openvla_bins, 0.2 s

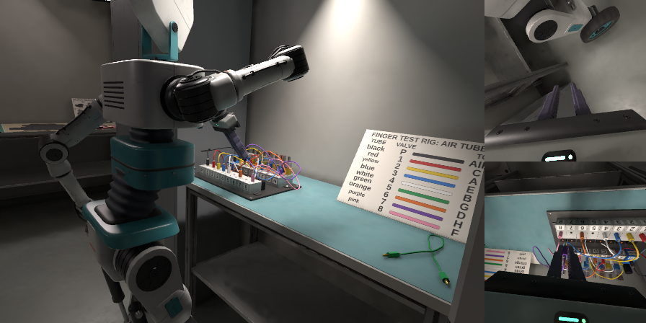R 2 -25 1066, 47 78 42, -49 -17 86, 12. L -533 401 1282, 45 82 36, -85 52 -12, 30. Base. Camera 1207, 5 -98 -21

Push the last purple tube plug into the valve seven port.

125 150 139 134 128 132 0 128 128 128 128 128 128 59 128 128 128
